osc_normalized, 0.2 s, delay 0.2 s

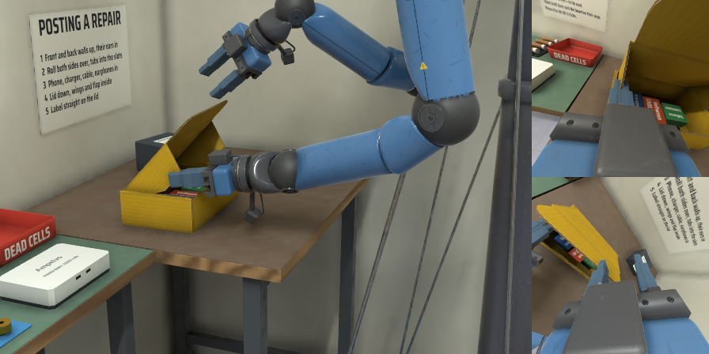R 483 69 265, 75 10 -65, 64 -37 68, 48. L 480 213 102, 98 17 -15, 17 -98 4, 2. Base. Camera -241 1262 492, 43 -85 -29, -89 -45 0

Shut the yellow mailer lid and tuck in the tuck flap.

[0.051, 0.098, -0.078, -0.210, 0.135, 0.233, -0.03, 0.000, 0.000, 0.000, 0.000, 0.000, 0.000, 1.00, 0.000, 0.000, 0.000]
